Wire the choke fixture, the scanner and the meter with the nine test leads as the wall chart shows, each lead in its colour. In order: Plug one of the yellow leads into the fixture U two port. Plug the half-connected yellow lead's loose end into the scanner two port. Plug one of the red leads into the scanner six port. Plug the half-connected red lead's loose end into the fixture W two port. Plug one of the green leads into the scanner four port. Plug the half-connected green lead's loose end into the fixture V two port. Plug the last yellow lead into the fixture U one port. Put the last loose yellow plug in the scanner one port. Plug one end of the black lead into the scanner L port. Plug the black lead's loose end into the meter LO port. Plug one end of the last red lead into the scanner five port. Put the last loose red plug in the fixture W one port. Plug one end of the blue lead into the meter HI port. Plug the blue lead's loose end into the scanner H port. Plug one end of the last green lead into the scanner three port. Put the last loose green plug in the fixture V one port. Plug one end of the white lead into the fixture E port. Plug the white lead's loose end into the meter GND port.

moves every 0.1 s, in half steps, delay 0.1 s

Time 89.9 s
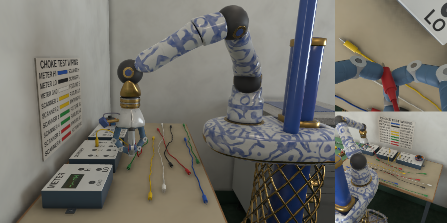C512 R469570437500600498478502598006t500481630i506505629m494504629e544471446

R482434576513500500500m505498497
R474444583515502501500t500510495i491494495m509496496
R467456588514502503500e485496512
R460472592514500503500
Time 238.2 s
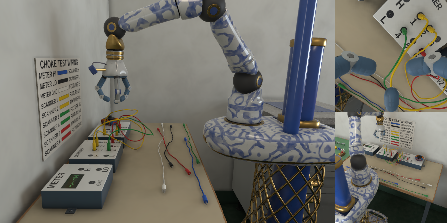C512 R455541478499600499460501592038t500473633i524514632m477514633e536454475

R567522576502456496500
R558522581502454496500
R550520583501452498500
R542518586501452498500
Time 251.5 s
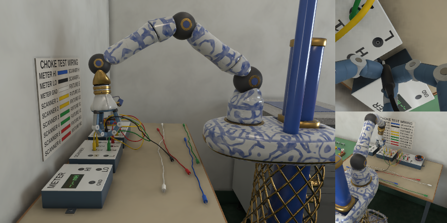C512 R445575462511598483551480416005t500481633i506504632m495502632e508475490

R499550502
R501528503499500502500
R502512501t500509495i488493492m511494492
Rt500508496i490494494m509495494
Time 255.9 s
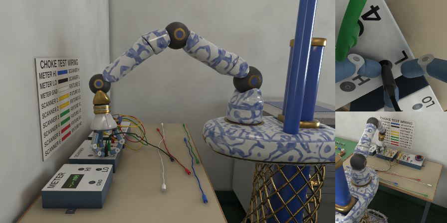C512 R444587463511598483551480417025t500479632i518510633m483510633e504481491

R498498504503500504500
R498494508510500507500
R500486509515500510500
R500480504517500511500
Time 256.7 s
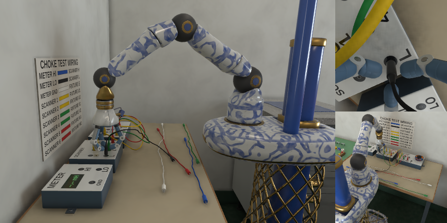C512 R444582465500600499552499415022t500481632i516509633m483510633e510474483

Rt500504500i495497500m504497500
Rt500504500i495497500m505498500
Rt500504500i495497500m505498500
Rt500504500i495497500m505498500
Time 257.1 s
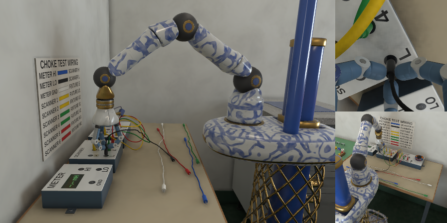C512 R444581465500600500552500415009t500487633i510506633m489507633e510474483

Rt500504500i495497500m505497500
Rt500501499i497498498m503498498
Rt500504497i493496495m506496495
R499504502m507496495
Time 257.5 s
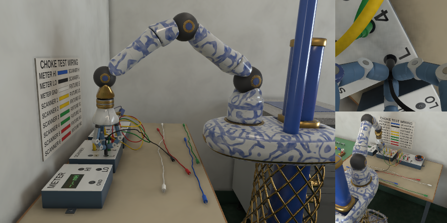C512 R444581465500600500552500415006t500488633i509505633m490506633e511474483

R499506502
R500510500t500505497i493496495
R500514500t500506497i492496495m508496495
R500516500500500500500i491495494m508495494
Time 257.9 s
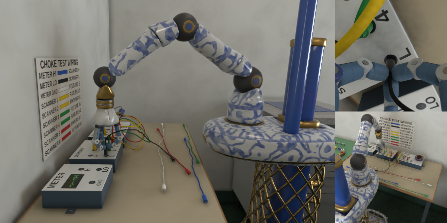C512 R444582465500600499552500415006t500488633i509505633m490506633e510474483

R502520501t500507496m509495494
R502522501i490495493m510494493
R500520500t500508496i489494493
R500522500t500508495i488494492m511493492
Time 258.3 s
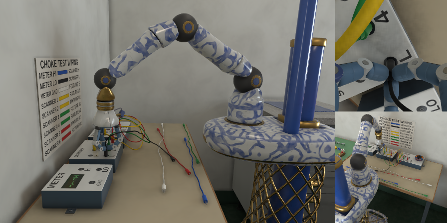C512 R444583465499600499552500415006t500488632i509505633m490506633e510475483

hold
Rt500509495i487493491m513492491
hold
Rt500511494i486492490m514492490
Ri485492490
R500520500t500506496i490495493m510494493
R500516500t500496499i502501498m498501498
R500514500t500487502i512507500m489506500
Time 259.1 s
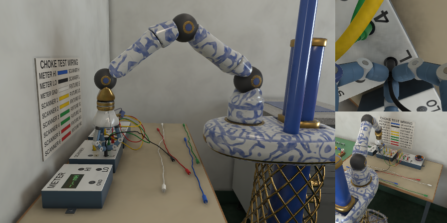C512 R444583465499600499552500415007t500487631i509505632m490506631e510475483

R500510500t500485502i515509501m486508501
Rt500487502i514509502m486508502
R500494500t500495500i507504501m493504501
R500488500m498501500
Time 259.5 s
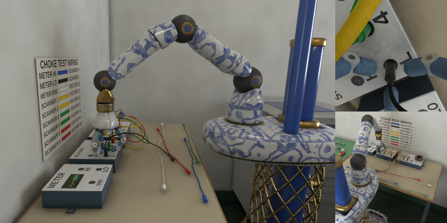C512 R444584465500600500552500415039t500472633i524514633m476514632e510475483

R500478500
R502458501
R502436501
R504414502i499500500
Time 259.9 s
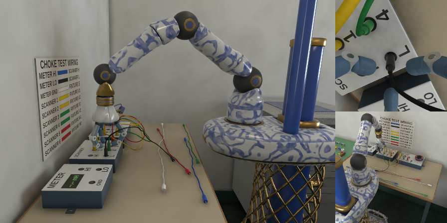C512 R444575465499600499552500415039t500473633i524513633m476514632e513471484

R506396501500502500500
R516398504500520500500
R526414506501542498500
R542446514501558498500
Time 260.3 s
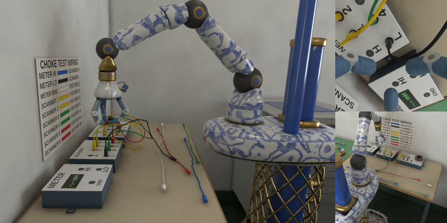C512 R447554466499600500539500408038t500473633i523513633m476514632e521460486

R557476524500566500500e551456497
R562496529500570500500e549462496
R557508529498572499500e543470499
R554514527498574499500
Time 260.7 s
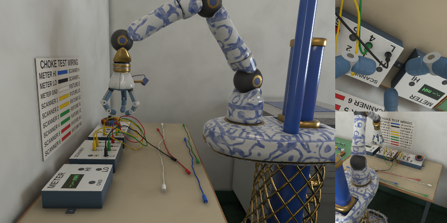C512 R460552471499600499486499401038t500473633i523513633m476514632e532451486

R552516526501574498500
R550516525501574498500
R548516524500576500500
R548516524500576500500
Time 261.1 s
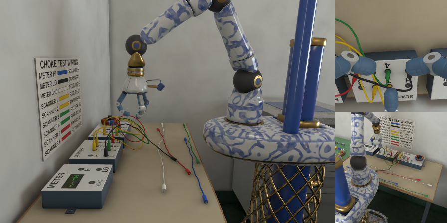C512 R471555477499600500434499425038t500473633i523513633m476514632e540447486

R549516523500576500500
R549518523500576500500
R548518524498576499500
R546516523498576499500
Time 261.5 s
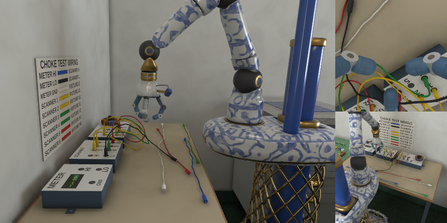C512 R482559482499600500404499473038t500473633i523513633m476514632e546444486

R546518523500576500500e523492494
R546520523500574500500
R547524522500574500500
R545530522500574500500
